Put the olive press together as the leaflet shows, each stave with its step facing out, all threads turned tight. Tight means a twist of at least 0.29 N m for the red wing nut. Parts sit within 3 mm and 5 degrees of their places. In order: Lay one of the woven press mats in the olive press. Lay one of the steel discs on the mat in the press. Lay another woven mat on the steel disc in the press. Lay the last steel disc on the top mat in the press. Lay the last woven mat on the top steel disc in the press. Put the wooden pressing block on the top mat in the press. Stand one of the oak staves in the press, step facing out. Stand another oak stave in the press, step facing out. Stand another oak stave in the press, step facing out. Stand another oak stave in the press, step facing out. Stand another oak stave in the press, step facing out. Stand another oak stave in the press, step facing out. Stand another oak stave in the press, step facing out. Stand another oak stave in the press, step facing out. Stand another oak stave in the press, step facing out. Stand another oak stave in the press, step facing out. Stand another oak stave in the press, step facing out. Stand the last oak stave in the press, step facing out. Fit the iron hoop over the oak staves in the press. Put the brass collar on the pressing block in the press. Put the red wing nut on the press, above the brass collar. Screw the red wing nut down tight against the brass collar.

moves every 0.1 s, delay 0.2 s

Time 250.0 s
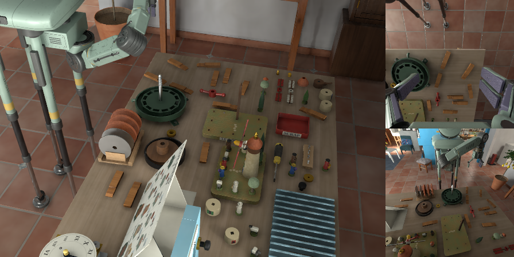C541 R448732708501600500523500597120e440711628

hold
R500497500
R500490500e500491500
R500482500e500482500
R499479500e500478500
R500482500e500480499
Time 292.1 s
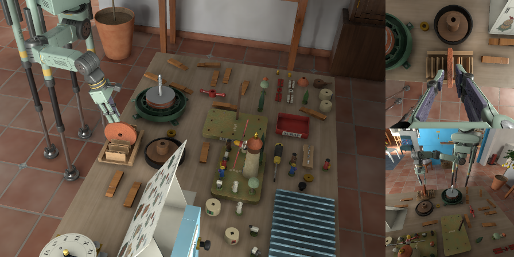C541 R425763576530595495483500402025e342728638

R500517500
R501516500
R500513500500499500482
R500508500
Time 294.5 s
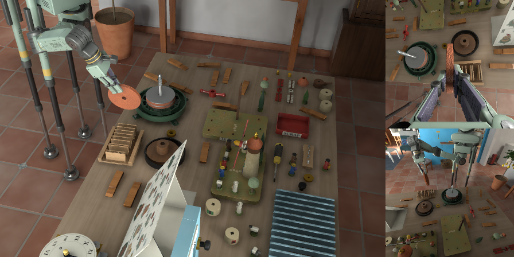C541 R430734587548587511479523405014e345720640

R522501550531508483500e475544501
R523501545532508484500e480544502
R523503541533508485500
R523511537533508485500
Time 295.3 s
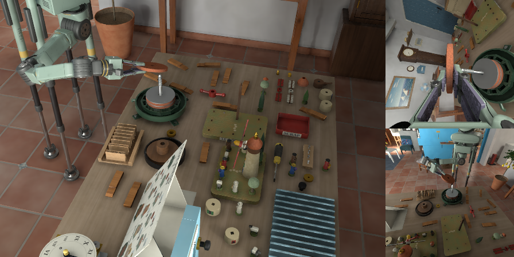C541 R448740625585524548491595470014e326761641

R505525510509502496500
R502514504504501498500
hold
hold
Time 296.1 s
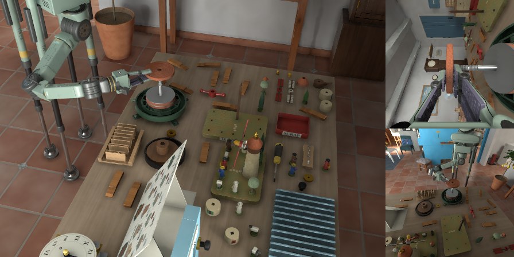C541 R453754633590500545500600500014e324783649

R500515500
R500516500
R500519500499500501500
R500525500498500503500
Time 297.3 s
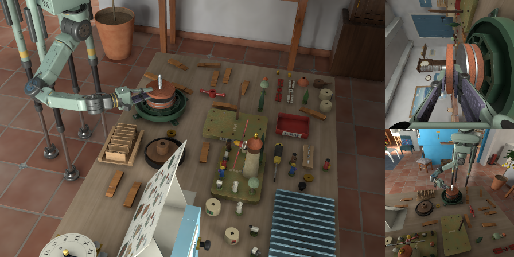C541 R454779633589507545494600497014e324792654

hold
R500500500500500500510
R500500500500500500506
hold
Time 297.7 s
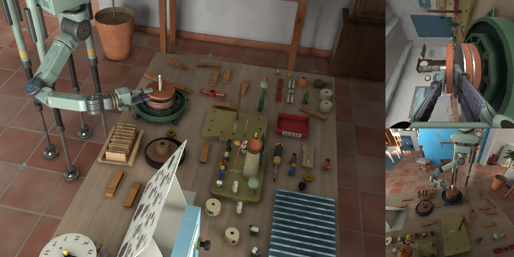C541 R454779633589507545494600497014e324792654

hold
R496499498
R489499495
R484498492
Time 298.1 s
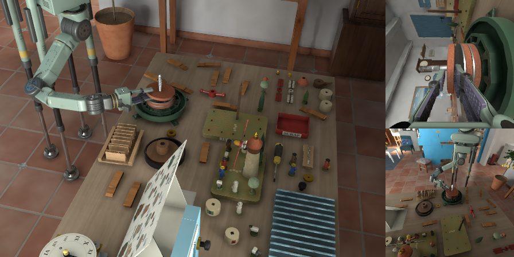C541 R453779633589507545494600497020e324792654

R483497492
R483493490
R483485487498499502500
R490484477493499509540
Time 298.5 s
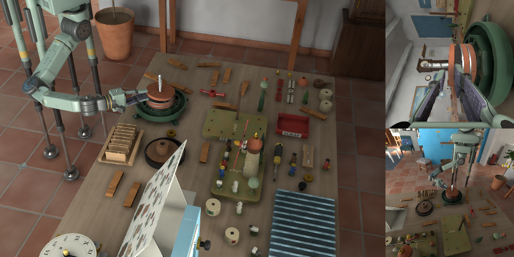C541 R446777629589507544494600497020e320791655

R504491464486500518540
R515499456481499524540
R519506451478498526538
R519507450476498526500
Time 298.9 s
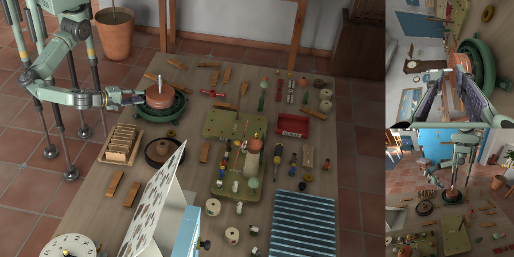C541 R445773618586529542476595482029e321777648

R520506450474498524500
R522502449472499523500
R523499450471500521500
R524497450470501520500
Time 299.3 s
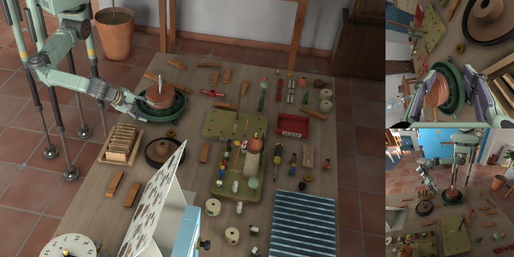C541 R454775596566570527447568450063e341749636

R525499450469502520500
R524504454471501518500
R521509461476501515500
R515515472483501511500
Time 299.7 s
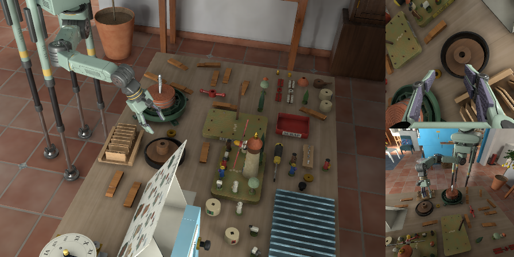C541 R465774575543590491433524429064e365731635

R507520486491500505500
R502519494496500502500
hold
R500503500
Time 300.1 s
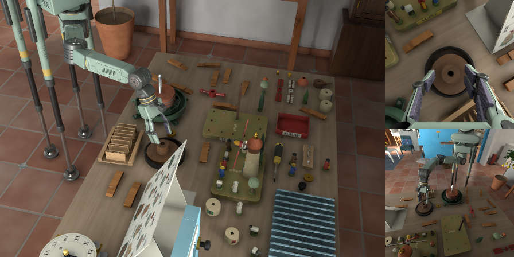C541 R471780565531591472432501427064e380730638

hold
hold
hold
hold
R500501500
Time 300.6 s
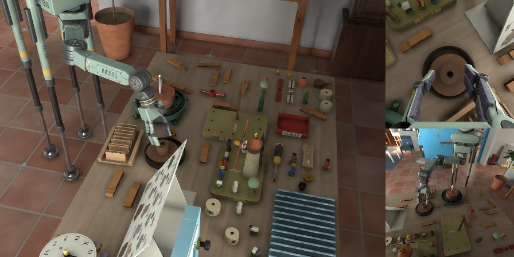C541 R471781565531591471432500427064e380731637

hold
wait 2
R500507500
R500514500
R500518500
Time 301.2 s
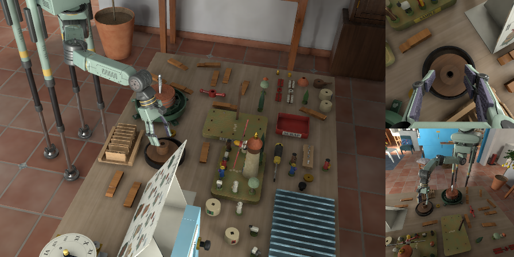C541 R471782565531591471432500427064e380731637

R500517500
R500516500
R500514500500501500475
R499509500
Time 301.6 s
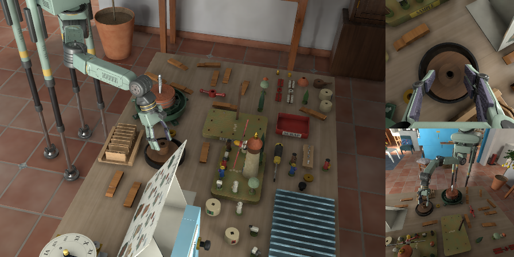C541 R471788565531591471432500427064e379734637

hold
hold
hold
hold
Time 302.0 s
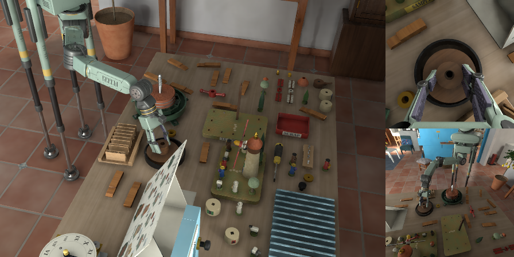C541 R471792565531591471431500428049e379736636

hold
hold
R500498500
R500487500
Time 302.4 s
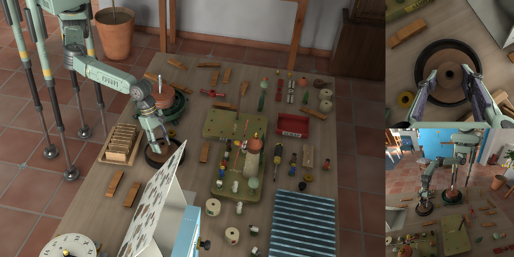C541 R471792565531591471431500428049e379736636

R500473501500499500500
R499460509500496500500
R497453518501493500500
R495453530503487500500
